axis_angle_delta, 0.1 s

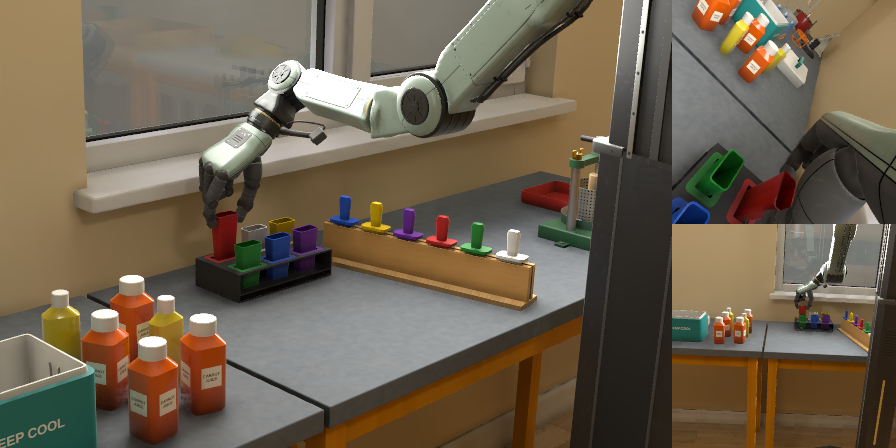R 331 -606 132, 8 -20 -98, 97 22 3, 27, tips 19 23 149, 20 85 150, 8 54 76, -14 52 67. Base. Camera 1183 1103 702, -51 -81 -29, -85 53 3

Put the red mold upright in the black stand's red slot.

position: 0.0 0.0 -2.0; rotation: -0.84 -0.54 -0.04 0.2; gripper: 1.2; thumb: 0.1 0.8 -0.1; index: 0.1 -0.8 -0.1; middle: 0.0 -0.1 0.1; ring: 0.0 0.0 0.0
base: 0.0 0.0 0.0
